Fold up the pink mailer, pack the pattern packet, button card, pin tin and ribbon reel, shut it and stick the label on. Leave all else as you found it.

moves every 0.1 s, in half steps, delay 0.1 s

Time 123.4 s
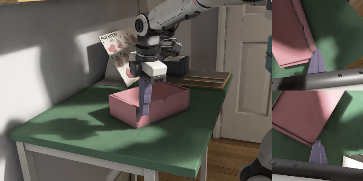C520 R516589510477597496416483551000e573514574 L500589445490599513546516413000e550497381

R574500454492534486500 L428500546500500508500e484520566
R564500448494532486500 L438500550500500508500e484524572
R550500448494530488500 L450500554e492524568
R538500450496524490500 L462500550502498506500e494516560
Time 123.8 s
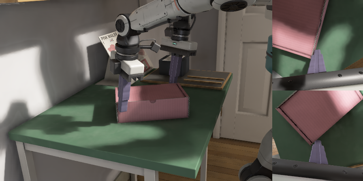C520 R532588500485599495431493572000e572516572 L484589454485598513546518413000e546502396

R526500462498518492500 L474500538e498510544
R516498476498512496500 L484498522500500504500e500504528
R512490496 L488488506e500500510
R510476510500502500514 L488474490500498502510
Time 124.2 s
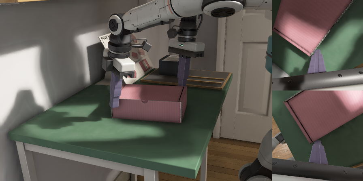C520 R538588492490599495442498582000e568516567 L478589462483598513546520413000e546505407

R510454520510512502500 L490458484502486496507
R508438528518522504520 L494446484504474492509
R504442538522526504500 L504446482506468490500
R500456550524528504500 L518456476506466490503
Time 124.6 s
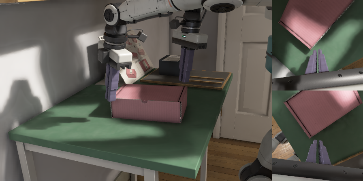C520 R540579496488599502450492586019e568511567 L476581460484598513555520419010e546502407

R494472562526528504500 L534472470506466488500
R490484570526528506500e502472500 L544484464504466488513
R488488574524528506500e506470506 L550488462504468490500
R488488576524528506500e506462502 L554490464506468490505
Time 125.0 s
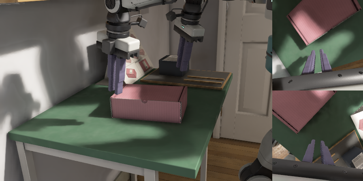C520 R539572509487597523470474592020e568504566 L482574454488598513575518436017e547495397

R488490576524528506500e506462500 L554490462506468488500
R488494574524528504500e504458492 L554492460504468486504
R490498570524528500500e500454482 L554490462504466488500
R490502564524528498500e494468476 L550492466504468488500
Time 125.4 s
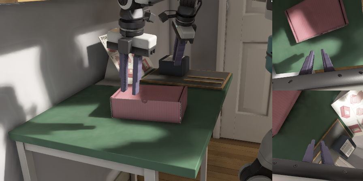C520 R536570526490590542491458590020e569496566 L494572445492599515589513457026e551490383

R492506560524526496500e490478472 L530496478504482492500
R492512560524526494500e486490470
R492514560524528492500e484506474 L500500500
R494514558524528492500
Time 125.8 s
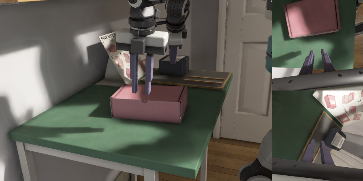C520 R534572539503581558507442581020e568490561 L501570440495598517595510472026e555488376

R494514558524528494500
R492514558524526494500
R492514558524526492500
R494514558522526494500
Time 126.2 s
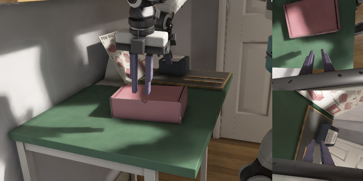C520 R533575552522569569519428566020e564496556 L501570440495599516595509471026e555488376

R502518560518520496500
R508522560514514496500
R512520548508508498500
R512514530
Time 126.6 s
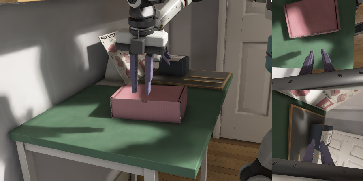C520 R533579565537558573525418552020e562503554 L501570441495599516595509471026e555488376

hold
R502502502
hold
hold
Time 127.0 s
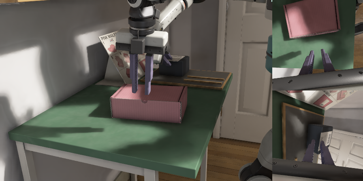C520 R535581569537557573526418551020e563504556 L501570441495599516595509471026e555488376

R504500510
R510500520
R512500524
R512500522
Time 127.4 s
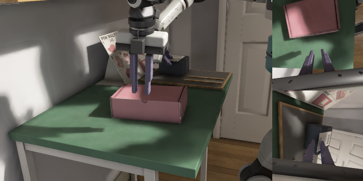C520 R536581572537557573526418551020e564503558 L501570441495599516595509471026e555488376

hold
R502500504
hold
hold
R500490500
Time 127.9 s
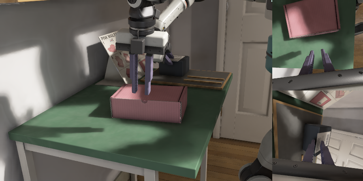C520 R537581574537557573526418551020e565503561 L501570441495599516595509471026e555488376

R498482500
R500478500
R502482500
R500488502
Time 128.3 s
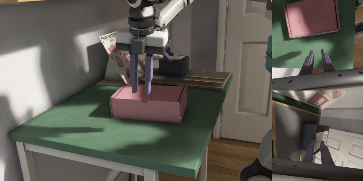C520 R537577574537557573526418551020e566501561 L501570441495599516595509471026e555488376

hold
R500500500
R500500500500500500480
hold
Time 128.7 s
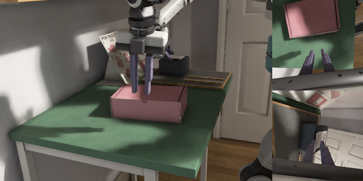C520 R537576574537557573526418551020e566500562 L501570441495599516595509471026e555488376

R500500500
hold
hold
hold
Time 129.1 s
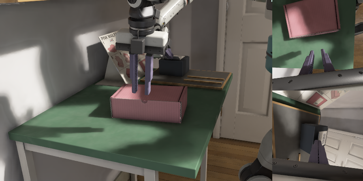C520 R537576574537557573526418551000e566500562 L501570441495599516595509471026e555488376

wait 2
R500498498
R496480488
R490458480
R488440474
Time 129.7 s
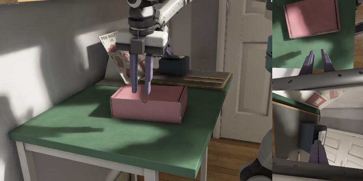C520 R537573573537557573526418551000e566499562 L501570441495599516595509471026e555488376

R490438482
R496460492
hold
hold
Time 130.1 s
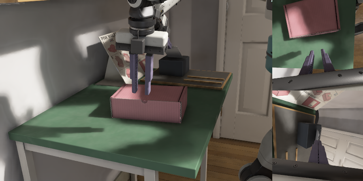C520 R535563570537557573526418551000e566494560 L501570441495599516595509471026e555488376

hold
R496490486500484500500
R490480472498468500500
R488476466496462500500
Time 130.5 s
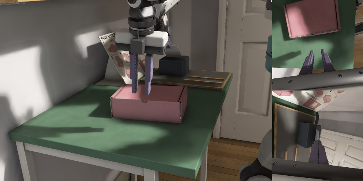C520 R534562568531557576522418553000e566493560 L501570441495599516595509471026e555488376

R488478468496462500500
R488482470498462500500e510466496
R488484468498464500500
R486484468496464500500
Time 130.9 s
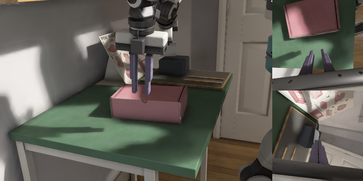C520 R532557561508559580505419559000e569486560 L501570441495599516595509471026e555488376

R484488472496462500500
R484490474498462500500
R484492474498464498500
R484494476498464498500
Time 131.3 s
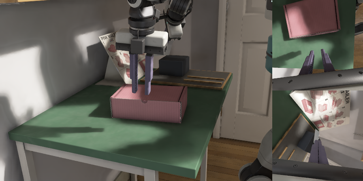C520 R529555555485561578488420559000e571481561 L501570441495599516595509471026e555488376

R482496476498462500500
R482496476498462500500
R482496476498462498500
R482496476498462498500
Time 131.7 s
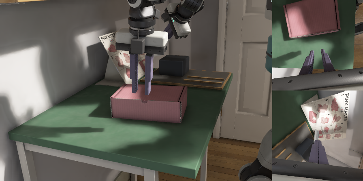C520 R525553549464562570471421555000e574478563 L501570441495599516595509471026e555488376

R482496476498462498500
R482498474498462500500
R484498474498462500500
R484498474498462498500
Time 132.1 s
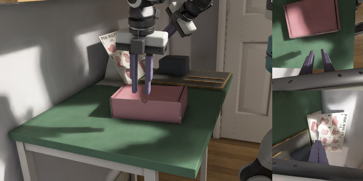C520 R521553544446563556456422545000e578477568 L501570441495599516595509471026e555488376

R486498472498462498500e528494528
R488498472498462500500
R488498472498462500500e530516540
R490498472498462500500e532534548
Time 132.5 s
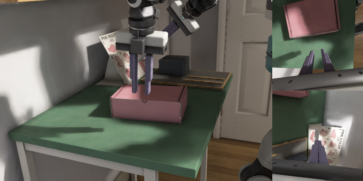C520 R518552537433564538444423531000e584476575 L501570440495599517595509471026e555488376

R492498472500462502500
R492500472500462502500
R492498470500462502500e536526538
R494500472498462502500e540536540
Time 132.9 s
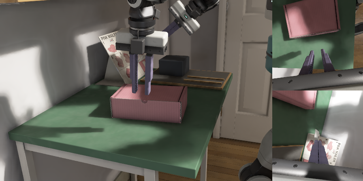C520 R516552531424563517438423514000e591482584 L501570441495599517595509471026e555488376

R496500472498462502500e540536536
R496500470500462502500e538542536
R496500468500462502500e536536530
R496500470500462502500
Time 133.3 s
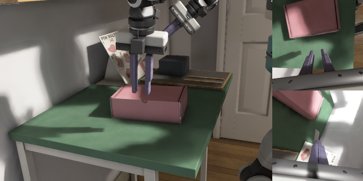C520 R515552525422562495438422496000e600489592 L501570441495599517595509471026e555488376

R498500470500462502500e530520518
R498502468498462500500e524526516
R498506464498462500500e514516510
R498508456498462502500
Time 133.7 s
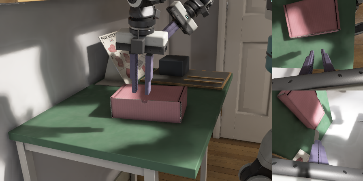C520 R514552518426562473442421479000e606495596 L501570441495599516595509471026e555488376

R500508450498462502500
R502512448498462502500e482498490
R502512448498460502500e478502490
R502514448498460502500e472500486
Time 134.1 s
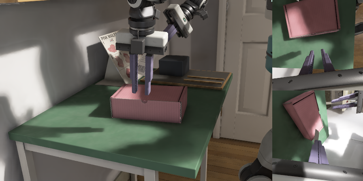C520 R514555507436560452451420464000e604495596 L501571440495599516595509471026e555488376

R502514448498462502500e466504484
R502514448500462502500e462510482
R502512448500462502500e462528484
R502512448498462502500
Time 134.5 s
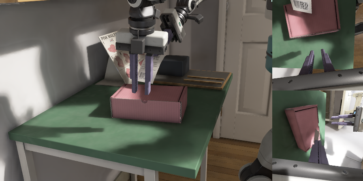C520 R514557496452559435464419453000e597495592 L501570441495599516595509471026e555488376

R502512448498460502500
R504514446498460502500
R504512450498464502500
R502506470498478502500
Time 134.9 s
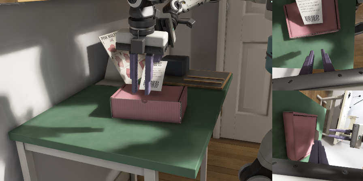C520 R515560484472558423480419446000e588506588 L501570441495599516595509471026e555488376

R500502490
hold
hold
R500522500 L500500500
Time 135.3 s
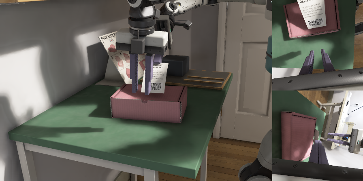C520 R515561482477557421484418445000e584510585 L501570441495599516595509471026e555488376

R502542504
R504546510
R504540516 L502500506498500500500
R504538516 L514504534492498498500
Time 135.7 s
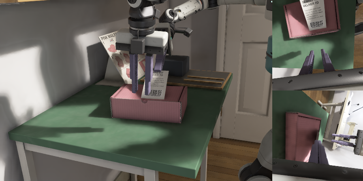C520 R516569483477557421484418445000e585514586 L501570441495599516595509471026e555488376

R504538514e506514502 L526510566486498494500e480484574
R502538514e502514500 L531514582482500494500
R502536512e502514500 L531516580482500494500
R504522506e502510500 L530534574488500496500
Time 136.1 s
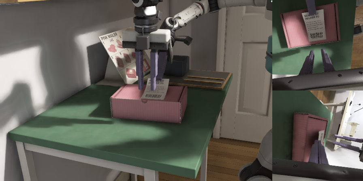C520 R516577486477557421484418445000e586518586 L506573455499600506596503471026e551486390

R502508502 L522550564
L512546536
L504534512500500500500
L500526500
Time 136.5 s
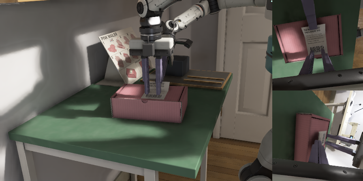C520 R516579486477557421484418445000e587519587 L510581465500600501596500471026e548489404

L500522500
L500512500
hold
hold
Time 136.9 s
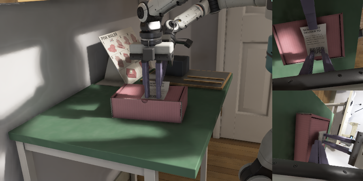C520 R516579486477557422484418445000e587519587 L510584466500600502596500471026e548491405

hold
hold
R500500500500498500514
hold
